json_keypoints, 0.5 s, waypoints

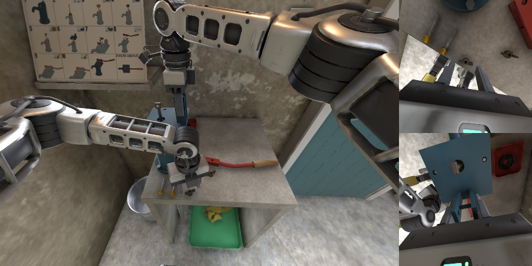R 491 78 269, 0 0 -100, 100 1 0, 38. L 357 49 48, 0 1 -100, 38 -92 -1, 48. Base. Head 3 41. Camera 125 4 492, 75 4 -66, 5 -100 0
{"right": {"points": [490.8, 77.3, 389.3, 462.1, 77.3, 269.2, 520.0, 78.0, 269.3]}, "left": {"points": [357.3, 48.0, 168.1, 369.8, 17.9, 47.7, 343.8, 80.6, 48.5]}, "base": [0.0, 0.0, 0.000], "head": [0.049, 0.720]}

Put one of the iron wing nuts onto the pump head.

{"right": {"points": [490.4, 76.0, 366.3, 466.7, 77.4, 246.3, 514.5, 78.0, 246.4]}, "left": {"points": [355.9, 48.8, 143.2, 369.2, 18.0, 23.1, 341.2, 79.9, 23.3]}, "head": [0.049, 0.718]}
